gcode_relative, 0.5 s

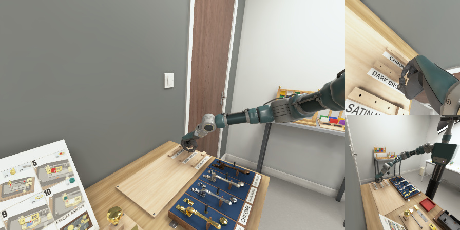R 591 -422 19, -1 -5 -100, 99 -15 0, 0, tips 17 37 106, 19 53 108, 6 43 74, -10 40 66, -21 39 60. Base. Camera 302 313 484, 45 -84 -30, -88 -48 1

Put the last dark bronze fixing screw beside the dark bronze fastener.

G91 G1 X0.6 Y0.5 Z6.2
M100 (thumb) 0.5 1.0 -0.8
M100 (index) 0.5 -1.4 -1.0
M100 (middle) 0.1 0.0 -4.3
M100 (ring) 0.1 0.9 -3.4
M100 (little) -0.2 0.0 -2.5
